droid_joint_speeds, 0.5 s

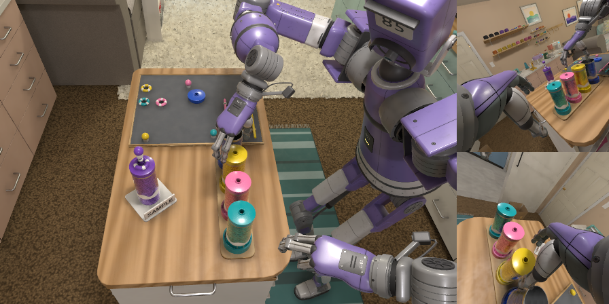R joints 122 40 -89 125 70 -69 55, 443 -12 183, 1 0 -100, 82 58 0, 86, tips 15 -4 124, 24 97 125, 6 97 125, -10 41 63. L joints 85 113 -62 124 143 -36 -40, 381 322 224, 21 -36 -91, -80 47 -38, 85, tips 15 4 124, 24 -97 125, 7 -97 125, -10 -40 66. Torso joints 455. Base. Camera 622 542 849, -18 -62 -76, -97 23 5

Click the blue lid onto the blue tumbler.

[0.00, 0.58, -0.05, 0.11, -0.02, -0.01, -0.04, 0.11, 0.000, 0.000, 0.000, 0.000, 0.000, 0.000, 0.000, 0.000, 0.000, 0.000, 0.000, 0.002, 0.01, 0.00, 0.01, 0.00, 0.00, -0.01, 0.00, 0.11, 0.000, 0.000, 0.000, 0.000, 0.000, 0.000, 0.000, 0.000, 0.000, 0.000, 0.000, 0.000, -0.003, 0.000, 0.000, 0.000]
